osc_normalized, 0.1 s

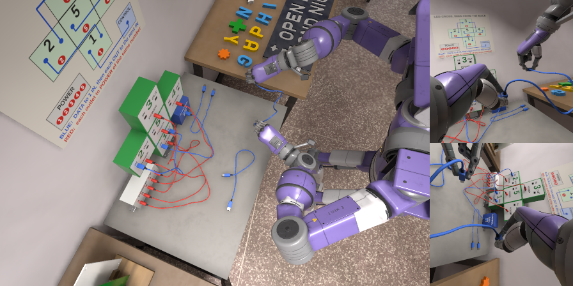R 555 -101 259, 53 -28 -80, 53 85 6, 1, tips 16 36 124, 16 60 125, 6 45 62, -10 43 55. L 461 47 202, 60 -52 -61, -73 -4 -68, 2, tips 16 -35 125, 16 -58 126, 7 -45 62, -10 -43 55. Base. Camera 450 495 1094, 14 -33 -93, -92 -39 -1

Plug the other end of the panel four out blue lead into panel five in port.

[0.000, 0.000, 0.000, 0.000, 0.000, 0.000, 1.00, 0.000, 0.000, 0.000, 0.000, 0.000, 0.000, 0.000, 0.000, 0.000, 0.000, 0.000, 0.000, 0.000, 0.000, 0.000, 0.000, 0.000, 0.000, 1.00, 0.000, 0.000, 0.000, 0.000, 0.000, 0.000, 0.000, 0.000, 0.000, 0.000, 0.000, 0.000, 0.041, 0.090, -0.017]
